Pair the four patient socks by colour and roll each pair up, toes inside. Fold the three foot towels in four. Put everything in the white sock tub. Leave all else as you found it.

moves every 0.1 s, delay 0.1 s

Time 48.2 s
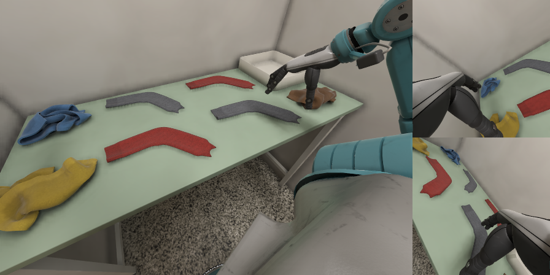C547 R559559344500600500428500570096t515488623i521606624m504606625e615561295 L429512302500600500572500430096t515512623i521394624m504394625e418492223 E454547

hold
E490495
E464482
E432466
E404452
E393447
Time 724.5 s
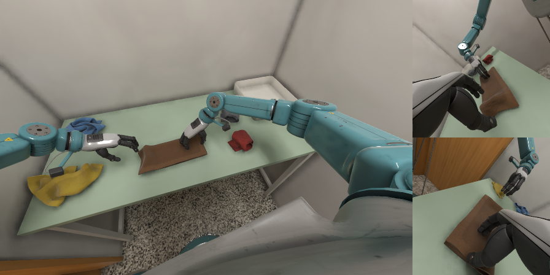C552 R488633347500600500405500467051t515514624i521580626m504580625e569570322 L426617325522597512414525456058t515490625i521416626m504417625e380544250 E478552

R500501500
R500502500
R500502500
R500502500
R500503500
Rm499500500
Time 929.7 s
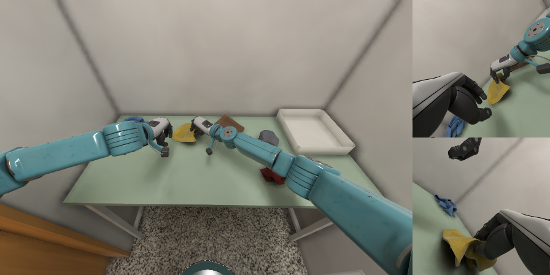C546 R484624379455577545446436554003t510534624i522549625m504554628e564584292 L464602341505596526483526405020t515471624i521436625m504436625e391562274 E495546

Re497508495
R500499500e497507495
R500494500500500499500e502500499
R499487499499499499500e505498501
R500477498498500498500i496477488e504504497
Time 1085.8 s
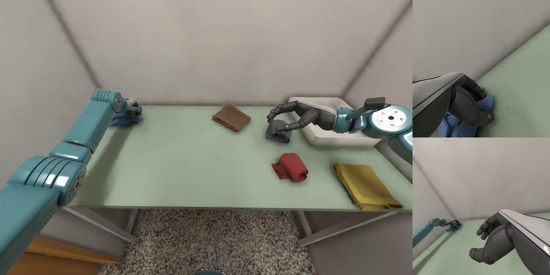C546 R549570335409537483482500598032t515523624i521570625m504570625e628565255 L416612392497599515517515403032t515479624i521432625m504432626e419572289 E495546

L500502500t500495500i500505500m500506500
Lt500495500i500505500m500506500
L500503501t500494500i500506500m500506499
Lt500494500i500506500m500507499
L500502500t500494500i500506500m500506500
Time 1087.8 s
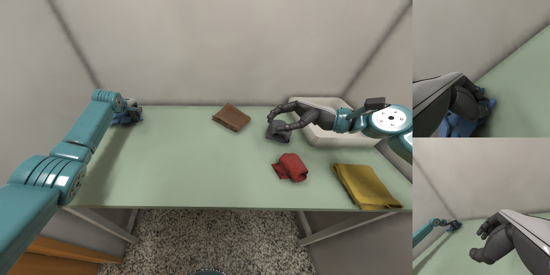C546 R549570335409537483482500598032t515523624i521570625m504570625e628566255 L415612392497599515517516403004t514467625i522450626m507447627e420572289 E495546

hold
Lt506463484
Lm504514493
hold
hold
Lm501515492
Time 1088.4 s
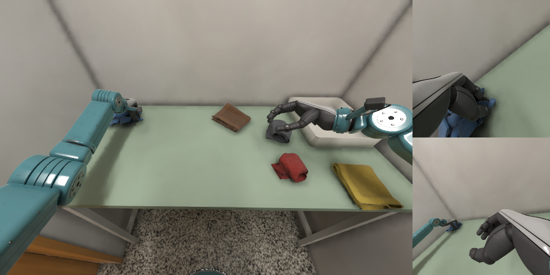C546 R549570335409537483482500598032t515523624i521570625m504570625e628566255 L415612393497599515517516403003t514467625i522450626m504447627e419571289 E495546

hold
Li497523488
Lt506463483
Li497523488m504515493
hold
hold
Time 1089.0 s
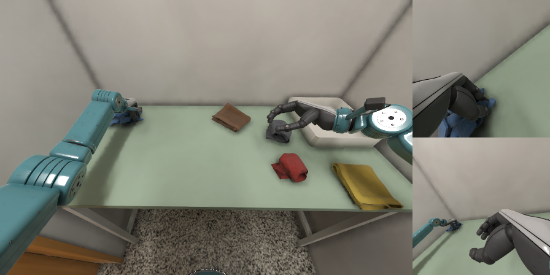C546 R549570335409537483482500598032t515523624i521570625m504570625e628565255 L415612393497599515517516403003t513467625i521450626m502448627e420571289 E495546

hold
hold
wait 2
L501496499501500500500
L502490497502500500500
L503481494504501500500
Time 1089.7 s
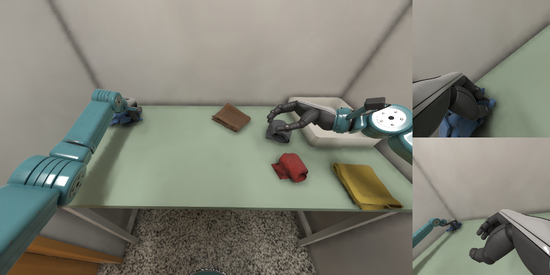C546 R549570335409537483482500598032t515523624i521570625m504570625e628566255 L416611392497599516517516403003t514467625i521450625m506448627e419572289 E495546

L504472492505501501500m499515491
L506468489506501501500
L507466488507502501500
L509465485507503500500
L510465483507504500500
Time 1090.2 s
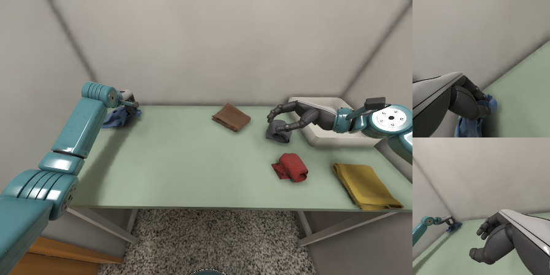C546 R549570335409537483482500598032t515523624i521570625m504570625e628565255 L418597388496597526515526405003t514467625i522450626m506448627e414578283 E495546

L512467482507505501500
L514468482507505501500
L515469481507506500500
L516469480507506500500
L517472480506506500500
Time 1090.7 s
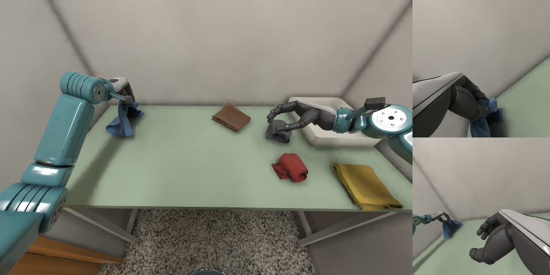C546 R549570335409537483482500598032t515523624i521570625m504570625e628565255 L425579379498592539507539408003t515466625i522450626m506447627e409581278 E495546

L518473481506505501500
L519474481506505500500
L520475481506504500500
L521476481506504500500
L524476482506504500500
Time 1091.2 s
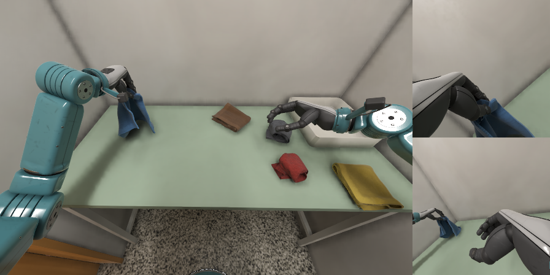C546 R549570335409537483482500598032t515523624i521570625m504570625e628565255 L435565369501587549498549413003t515466625i522449626m506447627e407583276 E495546

L525477481506504500500
L526478481506504499500
L527479481505504499500e506498505
L528480481505503499500e507497507
L527482482505503500500e510497507
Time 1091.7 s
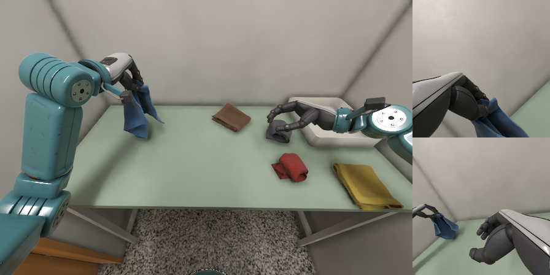C546 R549570335409537483482500598032t515523624i521570625m504570625e628565255 L448553359505581558493558419003t515466625i522449626m506447627e410583278 E495546

L526485484504503500500e511498506
L520489488503502499500e510498505
L514493492502502499500
L507496496
hold
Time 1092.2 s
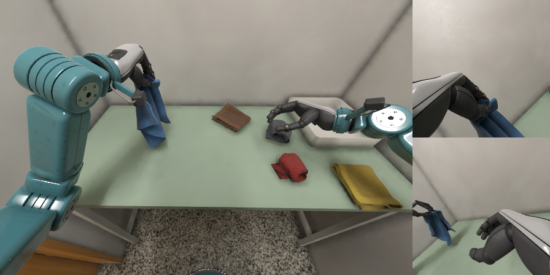C546 R549570335409537483482500598032t515523624i521570625m504570625e628566255 L460546352509577563490563423003t515465625i522448626m506447627e415582281 E495546

hold
hold
hold
hold
hold
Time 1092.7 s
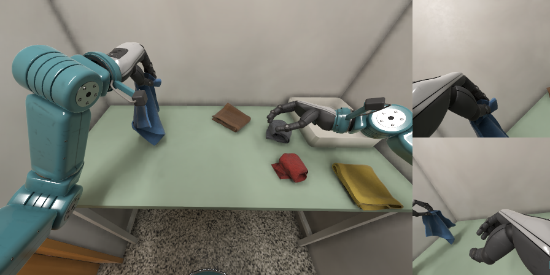C546 R549570335409537483482500598032t515523624i521570625m504570625e628566255 L461545352509577563490564424003t515465625i522448626m506447627e415582281 E495546

hold
hold
hold
hold
hold
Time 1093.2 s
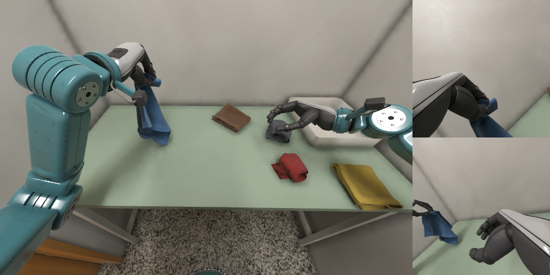C546 R549570335409538483482500598032t515523624i521570625m504570625e628566255 L460545352509577563490564423003t515465625i522448626m506447627e415582281 E495546

L500499499501500500500
R500501500e498500499 L500495499e504498499
Re497499499 L500491499e506494498
R500501500e496497498 L501488499e506490496
Re495495498 L501486499e506487495
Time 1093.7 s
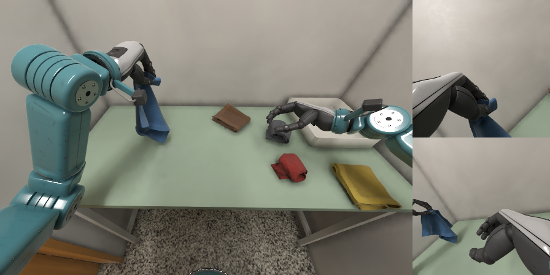C547 R553571330409537484483500599032t515523624i521570625m504570625e631566248 L464544348510577563489564424003t515465625i522448626m506447627e419582277 E495546

Re495494497 L500483500e505484495
Re494494496 L500481500e505482494
Re493493496 L500480500e505480493
Re493492496 L500480500e505479493
Re493491496 L500480500e504480493
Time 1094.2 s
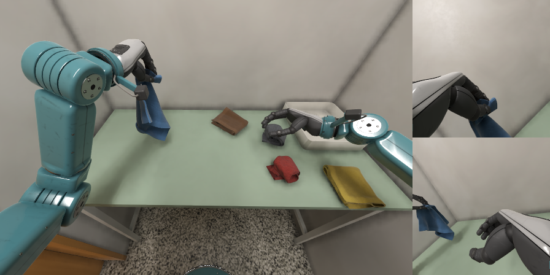C545 R550578338409537484483500598032t515523624i521570625m504570625e625570255 L462542355510577563490564424003t515465625i522448626m506447627e420580282 E495546

R500501500e493491497 L500480500e504480494
Re493491497 L500481500e504481495
Re494492497 L500484500e504483495
R500500500e494493498 L500487501e504486496
R500499499e495494498 L500489501e504489497
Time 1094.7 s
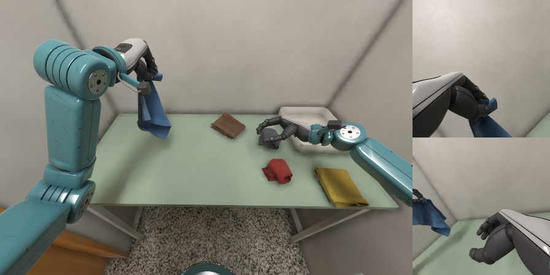C546 R550590344409537483481500598032t515523624i521570625m504570625e623577260 L462543360509577563491564424003t515465625i522448626m506447627e423581284 E495546

Re497496499 L500492501e504492498
R500499500 L499495500e503496499
L499499500e503499500
L500500500
hold
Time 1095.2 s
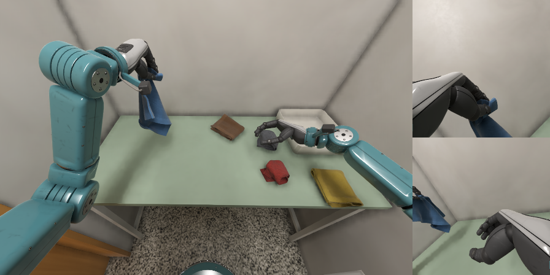C546 R549596339409537484483500599032t515523624i521570625m504570625e619582254 L461546357510577563489564424003t515465625i522448626m506447627e423584280 E495546

hold
hold
hold
L505498498e499497501
L510497496e497495502
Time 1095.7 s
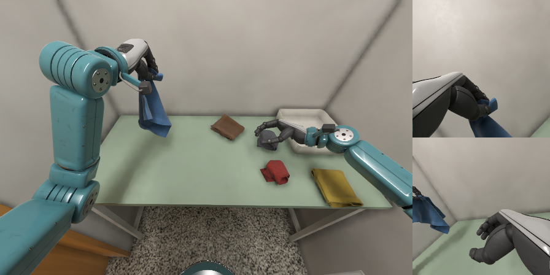C547 R547594342409537484483500598032t515523624i521570625m504570625e617580258 L459545360510577563490564424003t515465625i522448626m506447627e422583283 E495546

L516495492501501501500e496492504
L522494489502502501500e495490506
L527493487502503500500e498489507
L529492487501503500500e501487508
L528492487501503500500e501486509
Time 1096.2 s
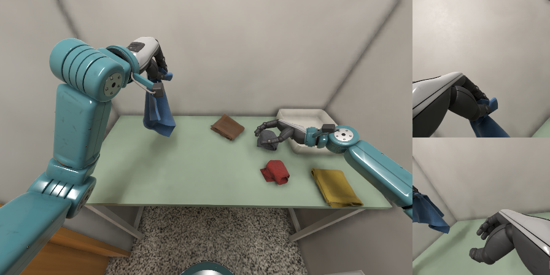C546 R549596339409537484483500599032t515523624i521570625m504570625e619582254 L470544353511576565487565425003t516465625i522448626m506447627e422580282 E495546

L525493488501503500500e500486508
L519495491501502500500e499488507
L513496494e499491505
L506498497500501500500e499496502
L502499499e499499500
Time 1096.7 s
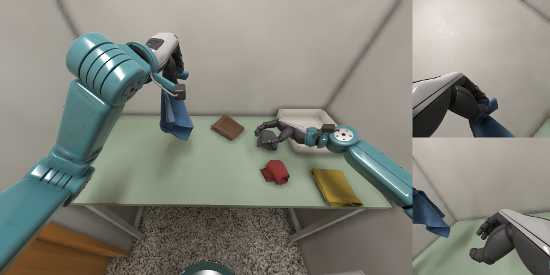C546 R549596339409537484483500599032t515523624i521570625m504570625e619582254 L482541347513575565485567427003t516465625i522448626m506448627e422574286 E495546

hold
hold
hold
hold
hold
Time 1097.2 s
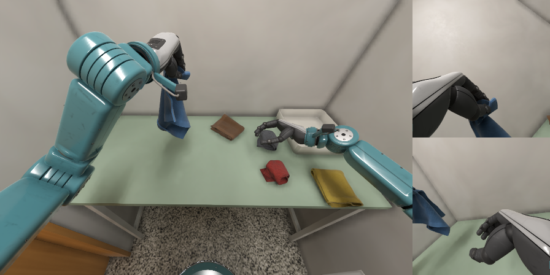C546 R549596339409537484483500599032t515523624i521570625m504570625e619582254 L482541347513575565484567427003t516465625i522448626m506448627e422573286 E495546

L500500500501500500500
hold
hold
hold
hold
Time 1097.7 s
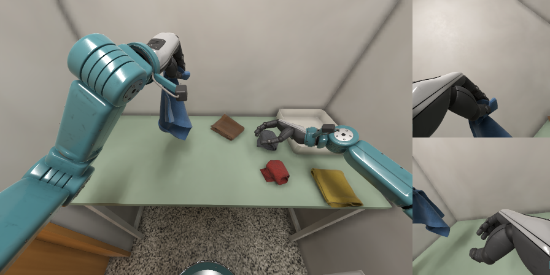C546 R549596339409537484483500599032t515523624i521570625m504570625e619582254 L482541347513574566484567428003t516465625i522448626m506448627e422574286 E495546

hold
hold
hold
hold
hold
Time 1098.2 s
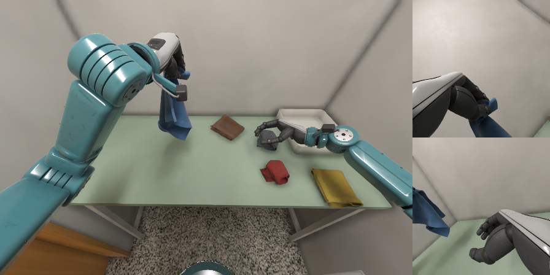C546 R549596339409537484483500599032t515523624i521570625m504570625e619582254 L482541347513574566484567427003t516465625i522448626m506448627e422574286 E495546

hold
hold
hold
hold
hold
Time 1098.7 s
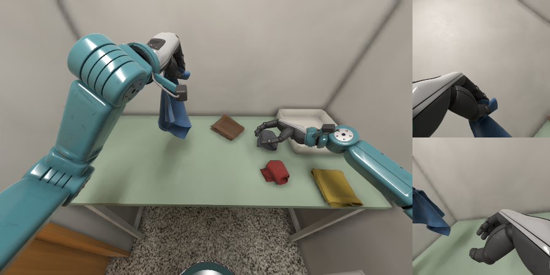C546 R549596339409537484483500599032t515523624i521570625m504570625e619582254 L482541347513574566484567428003t516465625i522448626m506448627e422574286 E495546

hold
hold
hold
hold
hold
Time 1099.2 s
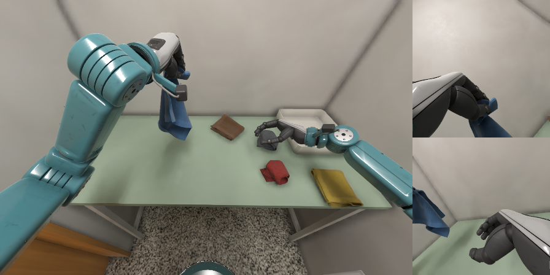C546 R549596339409537484483500599032t515523624i521570625m504570625e619582254 L482541347513574566484567428003t516465625i522448626m506448627e422574286 E495546

hold
hold
hold
hold
hold
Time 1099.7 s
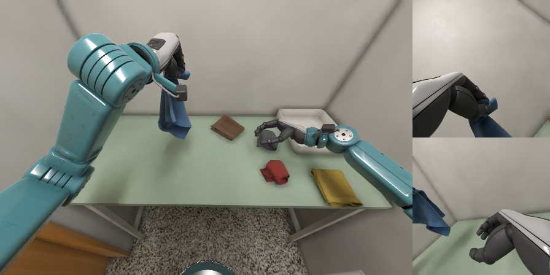C546 R549596339409537484483500599032t515523624i521570625m504570625e619582254 L482541347513574566484567427003t516465625i522448626m506448627e422574286 E495546

hold
hold
hold
hold
hold
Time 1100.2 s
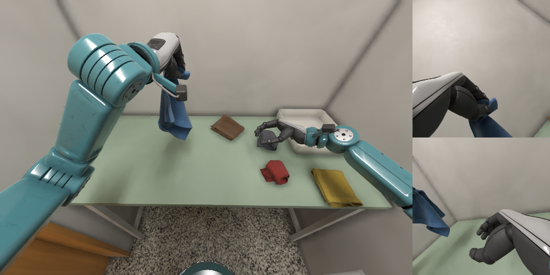C546 R549596339409537484483500599032t515523624i521570625m504570625e619582254 L482541347513574566484567427003t516465625i522448626m506448627e422574286 E495546

hold
hold
hold
hold
R496500501500499501500 L501499499500501500500
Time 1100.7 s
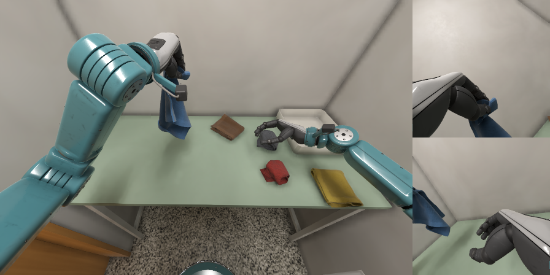C546 R549596339409537484483500599032t515523624i521570625m504570625e619582254 L482541347513574566484567427003t516465625i522448626m506448627e422574286 E495546

R492500503500499503500 L502498499500502500500
R486500506499498504500 L503496499500503500500
R481501508498498506500 L503495499500504500500
R477501509498497507500 L504495498500505500500
R475501509498497507500 L505495498500506500500
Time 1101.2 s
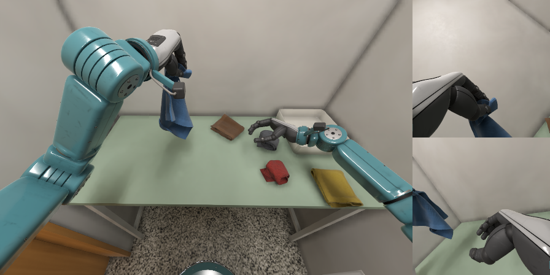C546 R542596342407530481480501598032t515523624i521570625m504570625e614585258 L484539347517574565481567428003t516465625i522448626m506448627e422573287 E495546

R474500510498497507500 L505494498501506500500
R474501510498497508500 L505494498501506500500
R474501510498497508500 L505494497500506500500
R474501510498497508500 L505494497500506500500
R475501511498497508500 L505494498500506499500
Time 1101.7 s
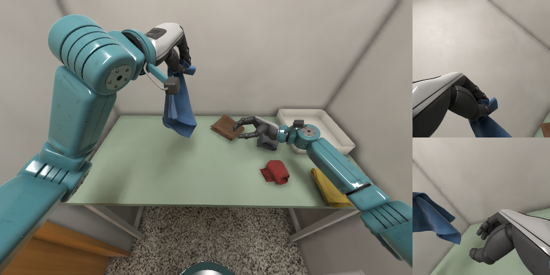C546 R529596347405516474474501596032t515523624i521570625m504570625e603592266 L487536345523574563473567431002t516465625i522448626m506448627e421571287 E495546

R475501511498497508500 L504495498500506499500
R474501510498497507500 L504495498500506500500
R474501509498497507500 L505494498501506500500
R476501509498498507500 L505494498501506500500
R478501508498498506500 L504495498500505500500
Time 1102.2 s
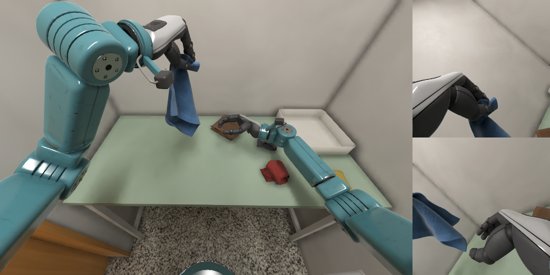C546 R515596352405502468468501595032t515523624i521570625m504570625e588595274 L490533344531574560466568434002t516465625i522448626m506448627e421570288 E495546

R483500506499498505500 L503496499500504500500
R489500504499499503500 L502498499500503500500
R495500503500500502500 L501499499
hold
R500500500500500500500
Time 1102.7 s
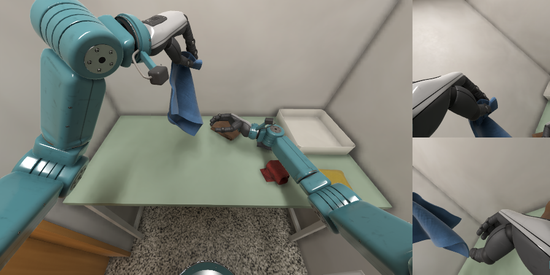C546 R509595354406495466466500594032t515523624i521570625m504570625e579596278 L491532343534574558463567436002t517465625i522448626m506448627e421569288 E495546

hold
hold
hold
hold
hold
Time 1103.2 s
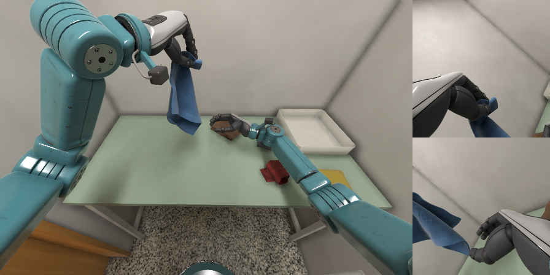C546 R509595354406495466466500594032t515523624i521570625m504570625e579596278 L491532343534574558463567436002t517465625i522448626m506448627e421569288 E495546

hold
hold
hold
hold
hold
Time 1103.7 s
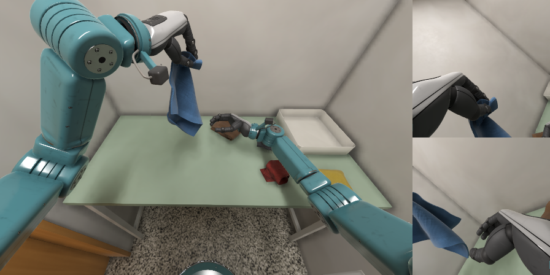C546 R509595354406495466466500594032t515523624i521570625m504570625e579596278 L491532343534574558463567436002t517465625i522448626m506448627e421569288 E495546

hold
hold
hold
hold
hold
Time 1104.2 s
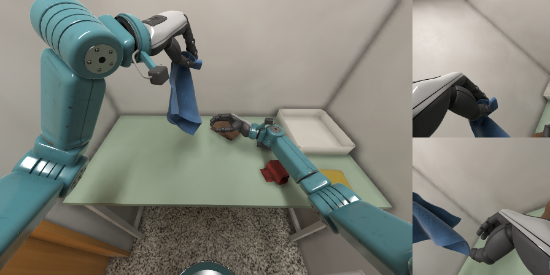C546 R509595354406495466466500594032t515523624i521570625m504570625e579596278 L491532343534574558463567436002t517465625i522448626m506448627e421569288 E495546

hold
hold
hold
hold
hold
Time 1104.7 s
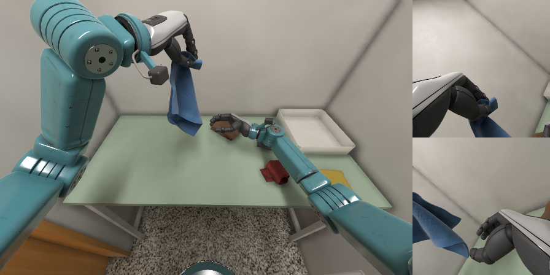C546 R509595354406495466466500594032t515523624i521570625m504570625e579596278 L491532343534574558463567436002t517465625i522448626m506448627e421569288 E495546

hold
hold
hold
hold
hold
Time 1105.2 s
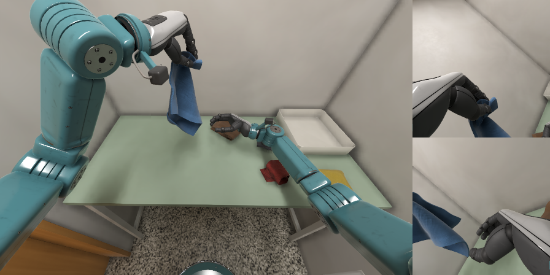C546 R509595354406495466466500594032t515523624i521570625m504570625e579596278 L491532343534574558463567436002t517465625i522448626m506448627e421569288 E495546

hold
hold
hold
R497500499
R493500498e501500500
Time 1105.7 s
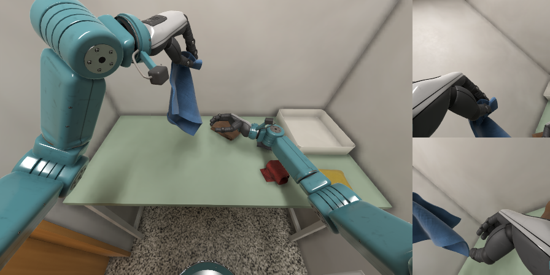C546 R509595354406495466466500594032t515523624i521570625m504570625e579596278 L491532343534574558463567436002t517465625i522448626m506448627e421569288 E495546

R488500496
R484500495
R480500493
R478499493500499500500
R478499493
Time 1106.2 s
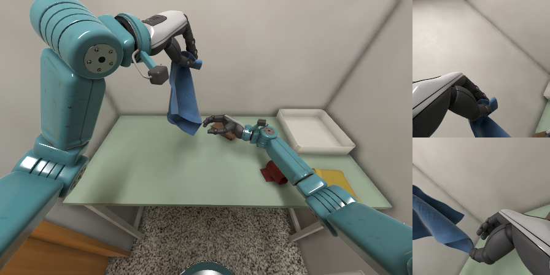C546 R501595352406495466466500594032t515523624i521570625m504570625e578597278 L491532343534574558463567436002t517465625i522448626m506448627e421569288 E495546

R479499493
R480500494
R482499494
R486500496
R490500497500499500500
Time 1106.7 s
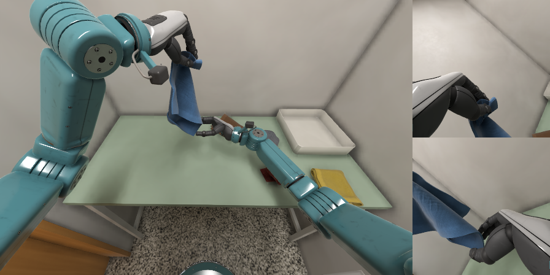C546 R491595348407495465465500594032t515523624i521570625m504570625e574599277 L491532343534574558463567436002t517465625i522448626m506448627e421569288 E495546

R495500498
hold
hold
hold
hold
hold
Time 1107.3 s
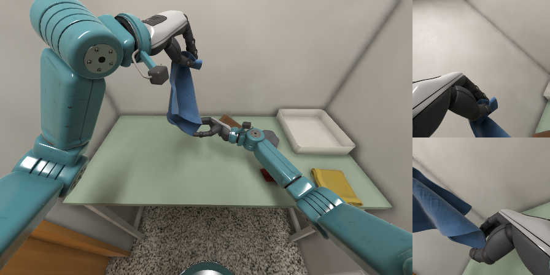C546 R489595348407495464464500593032t515523624i521570625m504570625e572599277 L491532343534574558463567436002t517465625i522448626m506448627e421569288 E495546

hold
hold
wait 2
Rt500505500i500496500m500495500
hold
Ri500496500m500495500
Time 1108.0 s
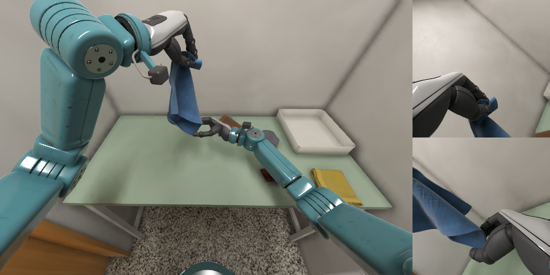C546 R489595348407495464464500593030t515524624i521570625m504569625e572599277 L491532343534574558463567436002t517465625i522448626m506448627e421569288 E495546

Rt500504500i500495500m500495500
Rm500495500
Rt500503500i500495500m500495500
Rt500503500i500495500m500495500
Rt500504500i500495500m500495500
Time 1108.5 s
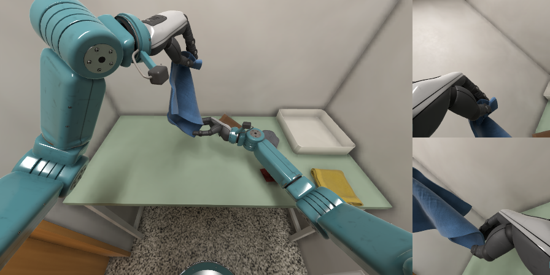C546 R489595348407495464464500593016t515530624i521562625m504561625e572599277 L491532343534574558463567436002t517465625i522448626m506448627e421569288 E495546

Rt500504500i500495500m500495500
Rt500504500i500495500m500495500
Rt500504500i500495500m500494500
Rt500504500i500494500m500494500
Rt500504500i500494499m500494499
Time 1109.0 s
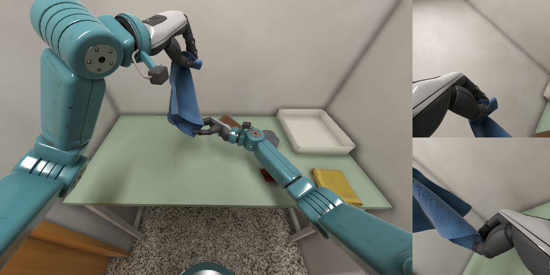C546 R489595348407495464464500593003t515536624i521555626m504553626e572599277 L491532343534574558463567436002t517465625i522448626m506448627e421569288 E495546

Rt500505500i500493498
Rt500507499
Rt501513496i499491497m500495498
Rt503526489i498483493m501490495
Rt504535483i497476489m501487493
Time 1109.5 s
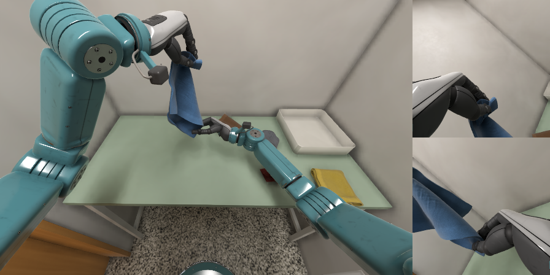C546 R489595348407495464464500593000t515537625i521551626m504549626e572599277 L491532343534574558463567436002t517465625i522448626m506448627e421569288 E495546

Ri498477488
Ri499477488m500488493
hold
Ri497478489
hold
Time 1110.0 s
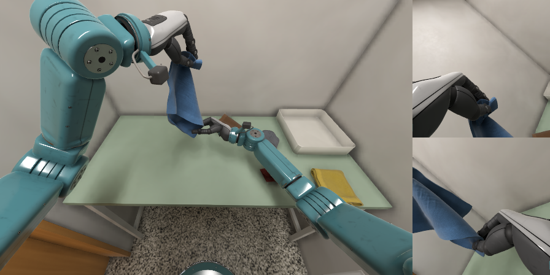C546 R489595348407495464464500593000t515538625i521550625m505548626e572599277 L491532343534574558463567436002t517465625i522448626m506448627e421569288 E495546

hold
hold
hold
hold
hold
